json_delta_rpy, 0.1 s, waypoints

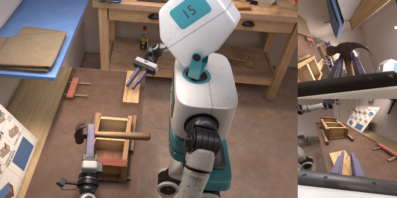R 330 -362 911, 46 82 -34, 87 -50 0, 24. L 429 159 1121, 11 -96 27, -17 25 95, 30. Base. Camera 236 934 1974, 0 -75 -66, -100 -5 6

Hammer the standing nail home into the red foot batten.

{"right": {"position": {"x": -0.1, "y": 0.1, "z": 0.5}, "rotation": {"roll": -0.1, "pitch": 0.1, "yaw": 0.4}}, "left": {"position": {"x": -0.1, "y": -0.8, "z": -5.7}, "rotation": {"roll": 0.9, "pitch": 1.5, "yaw": -0.1}, "grip": 0.01}, "base": {"forward": -0.7, "left": 0.0, "turn_left": 0.0}}
